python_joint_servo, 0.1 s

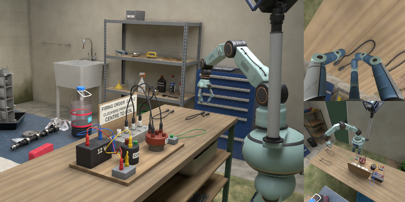R joints 39 49 66 8 66 -57, 486 -376 974, -1 11 -99, 97 24 1, 20, tips 0 -34 146, 9 5 147, -9 5 147. Torso joints 311. Base. Camera -282 1692 1491, 48 -85 -24, -87 -50 3
arm.servo_j([0.686, 0.852, 1.146, 0.146, 1.159, -0.992])
arm.gripper.move(0.020)
arm.move_thumb(0.000, -0.034, 0.146)
arm.move_index(0.009, 0.005, 0.147)
arm.move_middle(-0.009, 0.005, 0.147)
torso.move(0.311)
base.move(0.000, 0.000, 0.000)

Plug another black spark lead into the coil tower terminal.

arm.servo_j([0.707, 0.952, 1.007, 0.094, 1.134, -0.788])
arm.move_index(0.009, 0.005, 0.146)
